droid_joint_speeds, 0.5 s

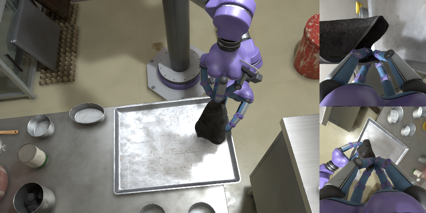R joints 72 -20 33 21 -117 166, 818 -41 325, 24 -13 -96, -37 -93 4, 1, tips 0 -8 179, 9 2 181, 1 13 180, -13 8 178. L joints 28 -10 56 60 -39 -4, 828 0 93, 75 -55 -37, -65 -50 -57, 5, tips 0 12 180, 16 2 182, -1 -12 182, -12 0 181. Camera 1230 -235 1094, -48 1 -88, 20 97 -10

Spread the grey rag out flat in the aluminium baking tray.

[0.00, 0.00, 0.00, 0.00, 0.00, 0.00, 1.00, 0.000, 0.000, 0.000, 0.000, 0.000, 0.000, 0.000, 0.000, 0.000, 0.000, 0.000, 0.000, 0.00, 0.00, 0.00, 0.00, 0.00, 0.01, 1.00, 0.000, -0.020, -0.002, -0.013, -0.001, -0.008, 0.000, 0.015, -0.005, 0.020, -0.001, -0.001]
